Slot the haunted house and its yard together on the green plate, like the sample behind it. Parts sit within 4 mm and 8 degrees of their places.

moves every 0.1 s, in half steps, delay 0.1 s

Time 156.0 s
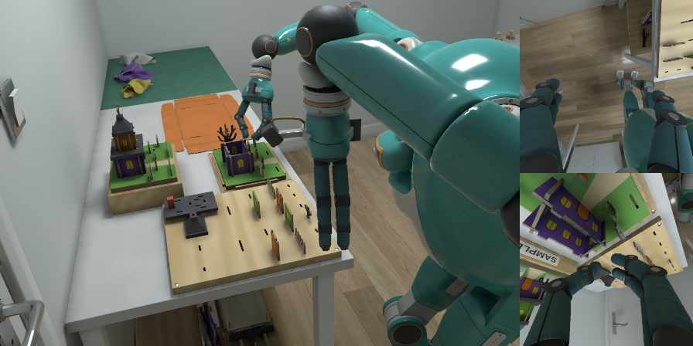C529 R486629540480588457592500460013t500484646i512515647m488515647e563570601 L516589388499600501502499600126t500575645i512426647m488426647e558557331

R515512455521470494500
R515514455522470495500
R516514453522470495500
R516516453522470495500
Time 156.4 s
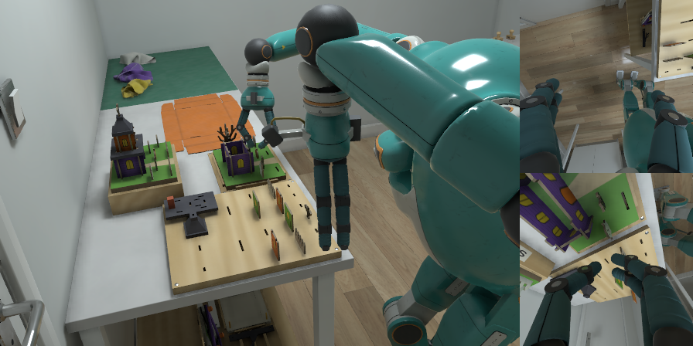C529 R489632531493595468598501481013t500484646i512515647m488515647e551579597 L516589388499600501502499600126t500575645i512426647m488426647e557557331

R516518453522472498500
R516520453523472500500e444516465
R516522456521472501500
R516524456521472501500
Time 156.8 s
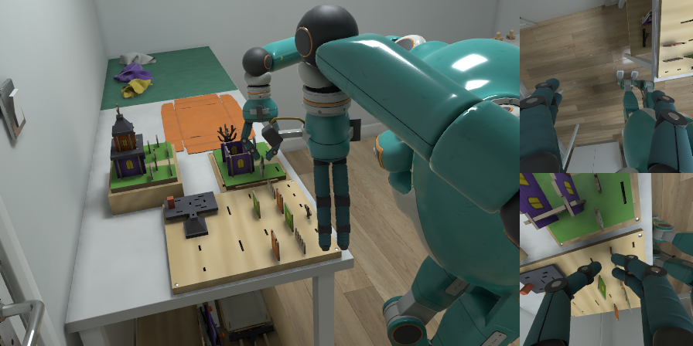C529 R493636520500599486600501505013t500484646i512515647m488515647e536585589 L516589388499600501502499600126t500575645i512426647m488426647e558557331

R516526462518476501500
R512528470514480502500
R508528478510486502500
R506522488506492501500
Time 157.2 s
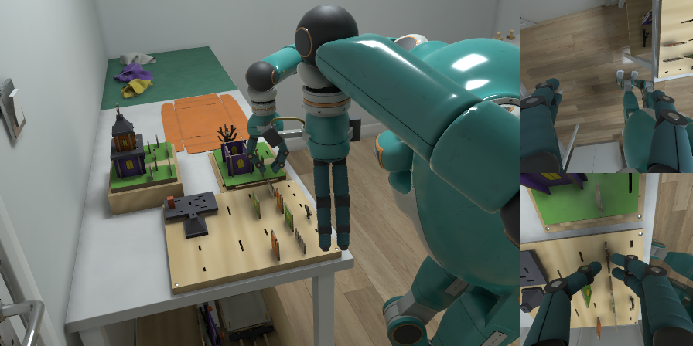C529 R496642513500600498598500522013t500484646i512515647m488515647e528589582 L516589388499600501502499600126t500575645i512426647m488426647e558557331

R502514493503496500500
R500508497
hold
hold
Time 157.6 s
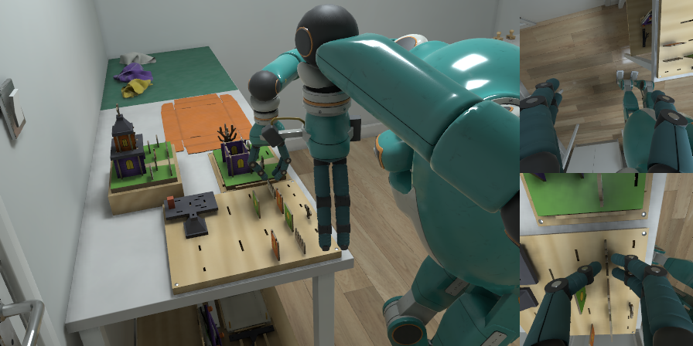C529 R496644512499600500597500525013t500484646i512515647m488515647e527590580 L516589388499600501502499600126t500575645i512426647m488426647e558557331

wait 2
R500510500
R500520497
R500528497
R500530500
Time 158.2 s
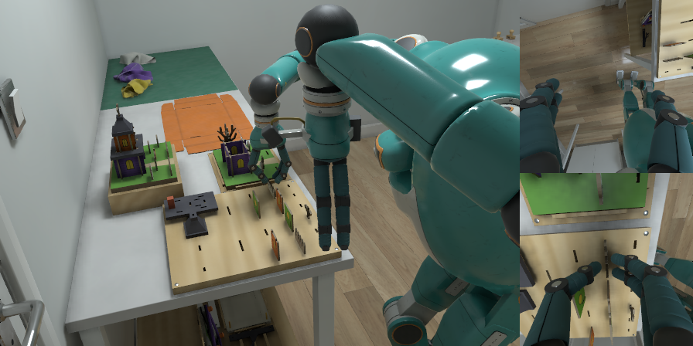C529 R496647511500600500597500525013t500484646i512515647m488515647e527591580 L516589388499600501502499600126t500575645i512426647m488426647e558557331

R500524500
R500516500498500501500
R500508500
hold
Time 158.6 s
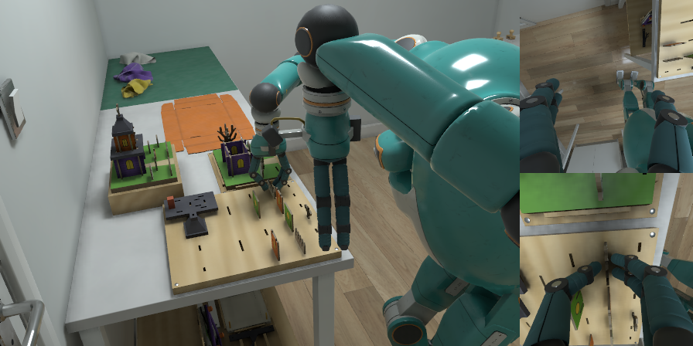C529 R497652511499600500597501525013t500484646i512515647m488515647e528594580 L516589388499600501502499600126t500575645i512426647m488426647e558557331

hold
Rt500505500i500495500m500495500
hold
Rt500506500i500495500m500495500
Rt500506500i500494500m500495500
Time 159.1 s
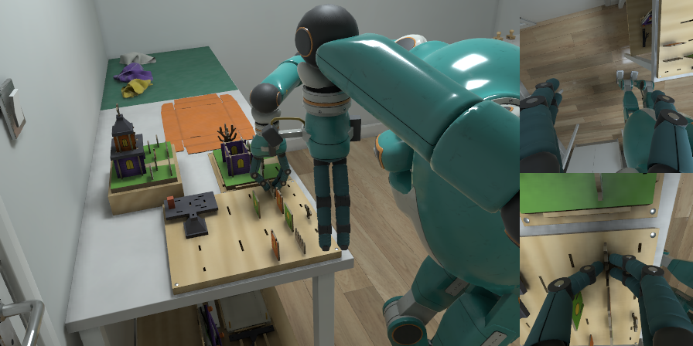C529 R496652511499600500597501525005t500489646i512510647m488511647e528594580 L516589388499600501502499600126t500575645i512426647m488426647e558557331

Rt500505500i500495500m500495500
Rt500501500i500497500m500494500
Rt500504498i500497499m500498499
Rt500507496i500495497m500496497
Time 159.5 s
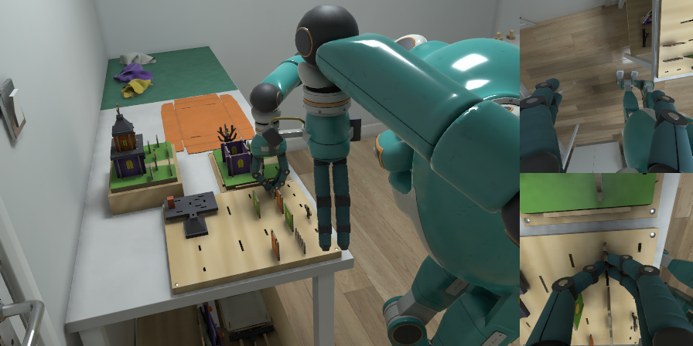C529 R496652511499600500597501525001t500490647i512508648m488508648e528594580 L516589388499600501502499600126t500575645i512426647m488426647e558557331

Rt500511494i500493496m500495496
Rt500510496m500494497
Rt500509496m500493497
hold
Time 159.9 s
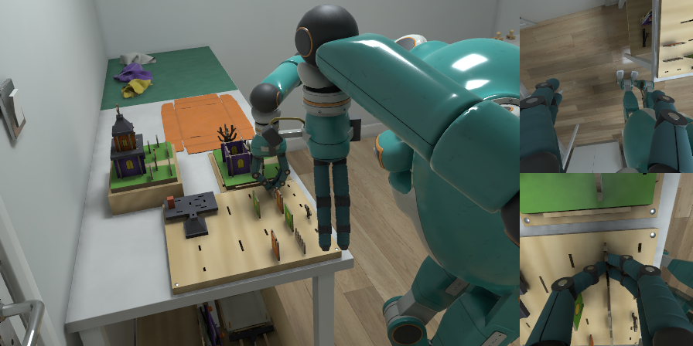C529 R496652511499600500597501525000t500492645i512508647m488509646e528594580 L516589388499600501502499600126t500575645i512426647m488426647e558557331

hold
R500492500
R500484500
R500474500
R501468502
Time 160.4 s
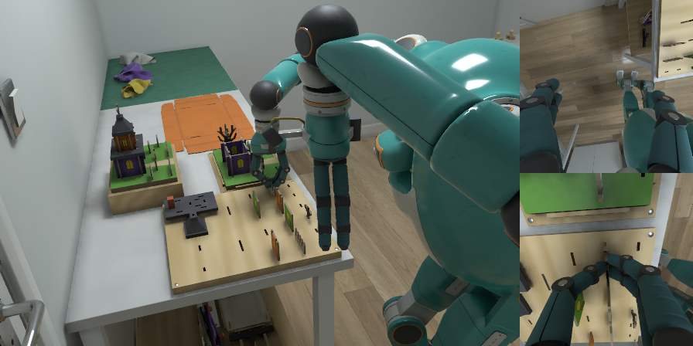C529 R496650511499600500597501525000t500492645i512508647m488509646e528593581 L516589388499600501502499600126t500575645i512426647m488426647e558557331

R500464510
R499460521
R498462545500500497500
R497466567
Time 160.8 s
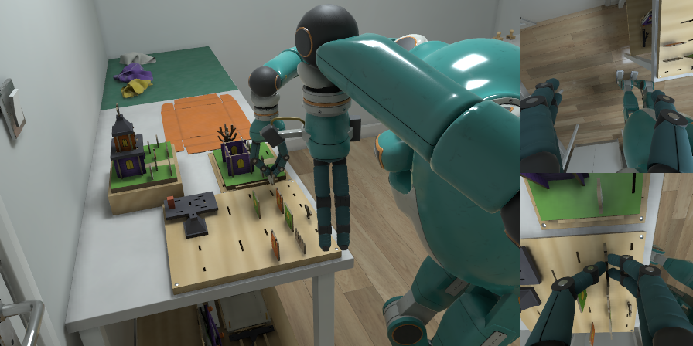C529 R496641516500600500597500525000t500492645i512508647m488509646e530587584 L516589388499600501502499600126t500575645i512426647m488426647e558557331

R496474585500500497500
R497480595500500497500
R496488601
R497494602503500497500
